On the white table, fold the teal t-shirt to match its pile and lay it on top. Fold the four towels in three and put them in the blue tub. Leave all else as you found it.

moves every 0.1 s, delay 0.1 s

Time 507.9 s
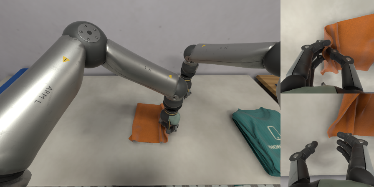C548 R566642373500600495403499475053t500464645i523535647m500534646r477535647e597537317 L541645324508600497406509534000t500505643i523500644m500488648r477499644e472531318 E500548

R499499499500448503500
R500500498501448503500e499503501
R499498499501448503500
R499499498501448502500e496501502
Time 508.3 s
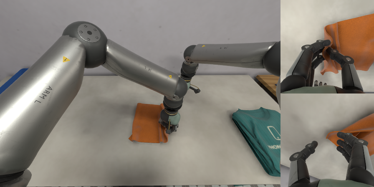C548 R566642373499600495449495414053t500464645i523535647m500534646r477535647e597537317 L541645324508600497406509534000t500505643i523500644m500488648r477499644e472531318 E500548

R498498499501448503500e497503502
R499499498500448503500e497503502
R500499499501448503500e498505502
R499499499501447503500
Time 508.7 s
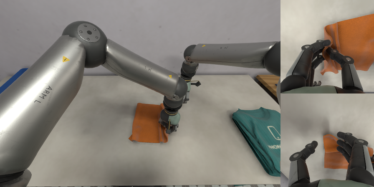C548 R566642373500600495525495403053t500464645i523535647m500534646r477535647e597538317 L541645324508600497406509534000t500505643i523500644m500488648r477499644e472531318 E500548

R500499499501448503500e497503502
R499498499501448503500
R499499498500451502500e497504502
R498498499500470501500
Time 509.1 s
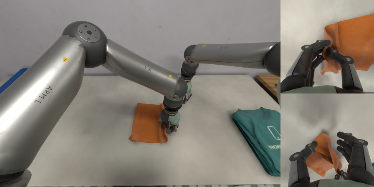C548 R566642373500600495587498450053t500464645i523535647m500534646r477535647e597537317 L541645324508600497406509534000t500505643i523500644m500488648r477499644e472531318 E500548

R499500498500489501500
hold
hold
R499504497501499500500t500502500i500498500m500499500r500498500
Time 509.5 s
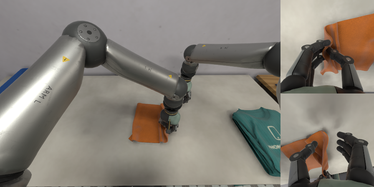C548 R566642373500600495594499467053t500464645i523535647m500534646r477535647e597538317 L541644324508600497406509534000t500505643i523500644m500488648r477499644e472531318 E500548

R499509494502497500500t500503499
R500514492502496501500t500502500i500499500r500499500
R500517492502496501500t500504500i500496500m500496500r500496500
R500520492502496501500t500504500i500496500m500495500r500496500
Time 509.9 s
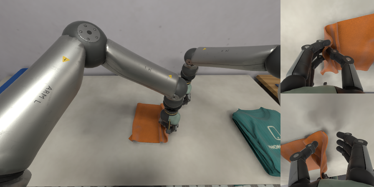C548 R566647371499600497596500471050t500466645i523533647m500534646r477533647e600540316 L541644324508600497406509534000t500505643i523500644m500488648r477499644e472531318 E500548

R499520493502495501500i500498500m500498500r500498500
R499520495502495501500t500501500i500499500r500499500
R500519496502496501500t500504500i500496500m500497500r500496500
R500515497502496501500t500505500i500495500m500495500r500495500
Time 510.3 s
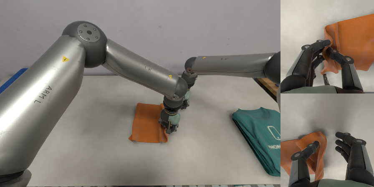C548 R566656369498600499597502478044t500469645i523530647m500531646r477531647e602545315 L541644324508600497406509534000t500505643i523500644m500488648r477499644e472531318 E500548

R499512498502496501500i500495500r500495500
R498506499t500505500i500495500m500495500r500495500
R497502499t500505500i500495500m500495500r500495500
R496499499t500505500i500495500m500495500r500495500
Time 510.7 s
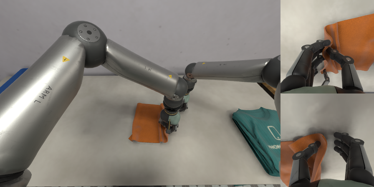C548 R566661369496600501598504482034t500474645i523525647m500525646r477525647e602547315 L541644324508600497406509534000t500505643i523500644m500488648r477499644e472531318 E500548

R496499500t500505500i500495500m500495500r500495500
R497499500t500505500i500495500m500495500r500495500
R497499499t500505500i500495500m500495500r500495500
R496498499t500505500i500496500m500495500r500495500
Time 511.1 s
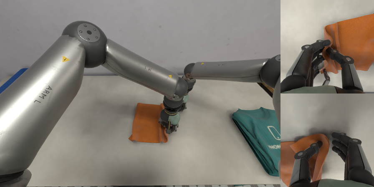C548 R565661369496600501598504482023t500479645i523519647m500520646r477519647e601547316 L541644324508600497406509534000t500505643i523500644m500488648r477499644e472531318 E500548

R496498499t500502500i500499500m500499500r500499500
R497498500500500501500t500507498i500496499m500497499r500496499
R497499500t500512495i500493498m500494498r500493498
R497499499t500514494i500492497m500492497r500492497
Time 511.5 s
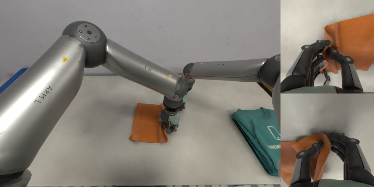C548 R564661369496600501598505482014t500484644i523516646m500516646r477515646e601547316 L541644324508600497406509534000t500505643i523500644m500488648r477499644e472531318 E500548

R496499499t500511495i500493498r500493498
R496499499t500507498i500495499m500495499
R496499499t500506498
Rr500498500
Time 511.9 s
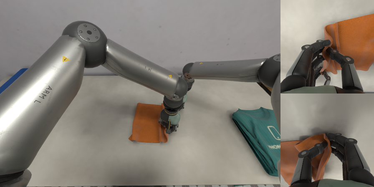C548 R562661369495600501598505482002t500492641i523508644m500513645r477508644e600548316 L541644324508600497406509534000t500505643i523500644m500488648r477499644e472531318 E500548

Rt500506498i500498500m500494499r500498500
R500499499500500501500t500506498r500498500
Rt500507497m500493498
Ri500498500m500492498r500498500
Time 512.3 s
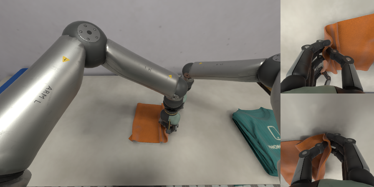C548 R562661369495600501598505482002t500493642i523506644m500513646r477506644e601548316 L541644324508600497406509534000t500505643i523500644m500488648r477499644e472531318 E500548

Rt500507497
hold
Rt500508497r500498500
Ri500498499m500491497
Rr500498499
Rt500508496i500498499m500490497
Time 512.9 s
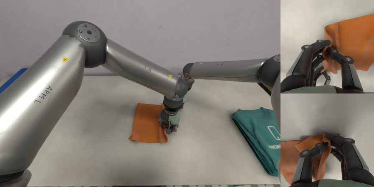C548 R562661369495600501598506482001t500494642i523504644m500513646r477504644e601548316 L541644324508600497406509534000t500505643i523500644m500488648r477499644e472531318 E500548

hold
R499498499
R496492500500501499500 L495494499500501501500
R492483501500503499500t500509496 L490489498
R488478501500505499500 L487485498501502501500
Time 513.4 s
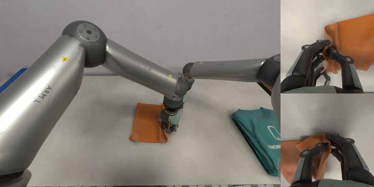C548 R561659370495600501598505481001t500494642i523503644m500513647r477503644e600546316 L540643324507600497407508535000t500505643i523500644m500488648r477499644e470529318 E500548

R488476501500506499500i500499500 L486484498501502502500
R488474501500506499500r500499500 L486483499501502502500
R489474500499507498500 L486482499501503502500
R488472501499507498500 L485481499500503502500
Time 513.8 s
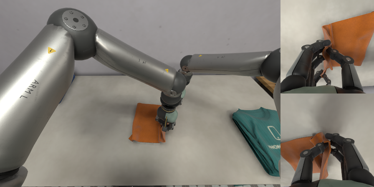C548 R557648370497600501596504472001t500494642i523503644m500513647r477503644e598541317 L534636324505600498407505538000t500505643i523500644m500488648r477499644e466523318 E500548

R487471501500507499500i500498500 L484480500500503502500
R486470501500508499500m500489497 L483478501501504502500
R487469500499508499500 L483477500501505502500e489480494
R487467501499509498500t500509496r500498500 L483476501501505502500e488479493
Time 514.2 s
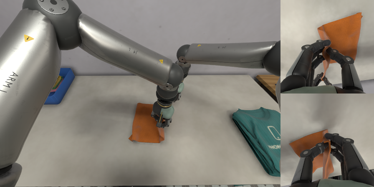C548 R551636371499600501592502461001t500494642i523502644m500513647r477503644e595535317 L528627325502600499410502543000t500505643i523500644m500488648r477499644e461515316 E500548

R488467500499509498500 L483476501500505502500e487481493
R488467500500508499500m500488496e487482500 L482475502500506501500e484482492
R488465500500507500500t500510495r500498499e487478498 L481473502500506501500
R489464499500506500500i500499500e488478497 L481472502500505500500
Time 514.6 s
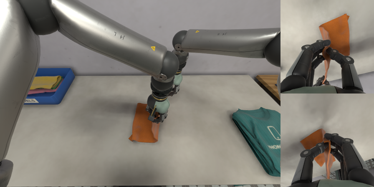C548 R546622372500600501586500450001t500495643i523501644m500514648r477502644e590526316 L520617326500600500414500551000t500505643i523500644m500488648r477499644e454506312 E500548

R490464499500506500500e486475496 L480472504500505500500
R490465499500506500500r500498499e484475495 L479471505500507500500
R491466499500507500500i500499499e483475494 L479469506500508500500
R491467498500508500500e484479495 L479468507500508500500
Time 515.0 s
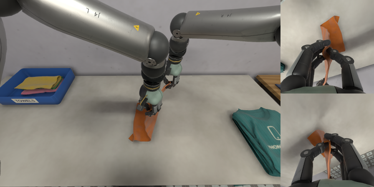C548 R542606372500600501581500442001t500495643i523501644m500514648r477502644e586515313 L512604328500600500419500558000t500505643i523500644m500488648r477499644e444498307 E500548

R491467499500508500500e484481495 L479468508500508501500
R491468499502509500500e486480493 L479469509502508501500
R492469500504510500500e492482491 L478470511504509500500
R492468501507511500500 L477469515507511500500
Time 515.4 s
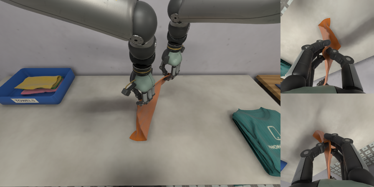C548 R539593372500600503573502431001t500495643i523501643m500514648r477502644e582506309 L503591333500600502427499568000t500505643i523500644m500488648r477499644e436490299 E500548

R492469502508512501500 L476469519508512501500
R493469504509513501500e497484490 L476469523509513502500
R493470506509514502500e494482489 L477470526509514502500
R493471507509514502500e495487491 L478472529509514503500
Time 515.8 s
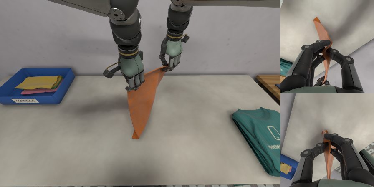C548 R536579374501599515558512420001t500495643i523501643m500514648r477502644e581498304 L493578343500599514441489580000t500505643i523500644m500488648r477499644e429484291 E500548

R493474507508514503500e496493494 L479474530509514503500
R494475509508513503500 L481475531509513504500e493500497
R496478510508512503500 L484478531509512504500e492505505
R495479511509512504500 L485480533508512504500e494506507
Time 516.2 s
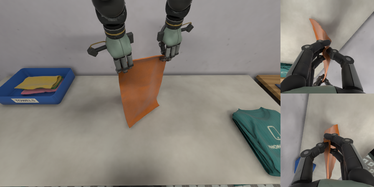C548 R533568379501596527540525412001t500495643i523501643m500514648r477502644e580495302 L484566357500596527459475588000t500505643i523500644m500488648r477499644e426483289 E500548

R495480512509512504500 L486480534508512504500
R496481514508512504500 L489481535508511504500e502503505
R496482515507511504500 L490482535508511505500e502507510
R496486516507509504500 L491486536508510505500e505508511
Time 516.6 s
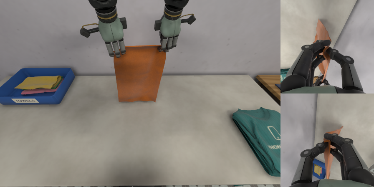C548 R531560385501592539522538410001t500495643i523501643m500514648r477502644e579494301 L479558373500593538477463590000t500505643i523500644m500488648r477499644e426485291 E500548

R497489518507508504500 L493489536508508504500e508506509
R498493519507507504500 L496492534507507503500e509507511
R500496518506506503500 L498496530506506503500e506511515
R500498518505505503500 L498498528506505503500e507513516
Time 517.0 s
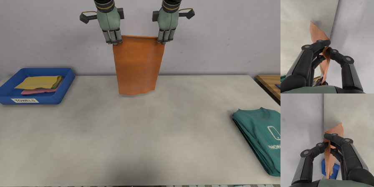C548 R530556394501588548509547412001t500495643i523500643m500514648r477502644e576495303 L476554389500588547491453588000t500505643i523500644m500488648r477499644e429488296 E500548

R500499519505504503500 L498500527505504502500
R500500518504503502500 L499500526504503502500
R500499518504503501500 L499499524504503502500e509514516
R501499518504503501500 L499499523504502502500e507516516
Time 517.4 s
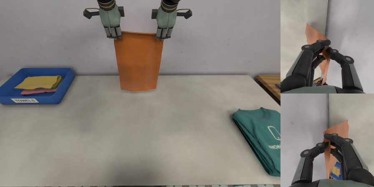C548 R529555403501585553502553415001t500495643i523500643m500514648r477503644e573497305 L476554401500585552498448585000t500505643i523500644m500488648r477499644e433492301 E500548

R500499516503502501500 L499499520504501501500e509512512
R500499510502501501500 L500499513e508507507
R501498503e499507505 Le504503504
Re501506504 L500498498
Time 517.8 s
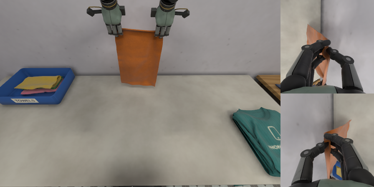C548 R529556409501583556500556417001t500495643i523500643m500514648r477503644e572500307 L476554409499583555500445583000t500505643i523500644m500488648r477499644e436495304 E500548

R501499498501500500500
hold
hold
hold
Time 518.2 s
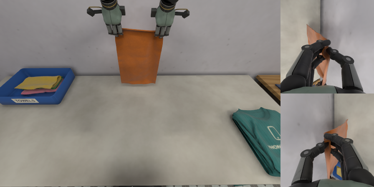C548 R530555409501583556500556417001t500495643i523500643m500514648r477503644e572500308 L476554409499583556500444583000t500505643i523500644m500488648r477499644e435495304 E500548

hold
hold
hold
hold
